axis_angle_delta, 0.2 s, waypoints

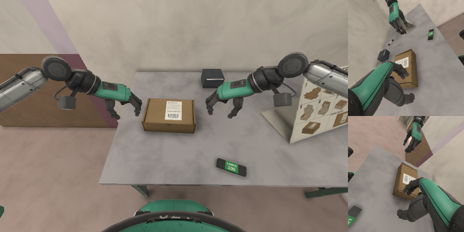R 418 -166 968, 0 0 -100, 34 94 0, 51, tips 15 14 125, 23 79 126, 6 80 126, -10 40 66, -21 39 59. L 418 169 960, 0 0 -100, -34 94 0, 50, tips 15 -14 124, 24 -79 125, 6 -79 125, -10 -40 66, -21 -39 59. Base. Head 0 46. Camera 121 0 1320, 62 0 -78, 0 -100 0

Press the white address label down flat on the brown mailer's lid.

done
